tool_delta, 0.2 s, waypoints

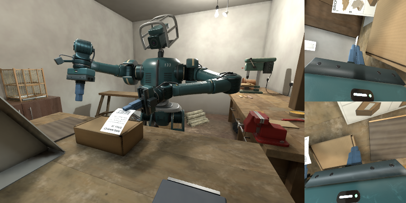R -304 115 569, -10 97 -21, -91 -1 41, 0. L -95 144 497, -74 22 -63, 10 97 22, 0. Base. Camera 298, 0 23 97, 100 1 0

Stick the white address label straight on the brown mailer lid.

R500499501500500500501 L555507502500500500499 B500500500
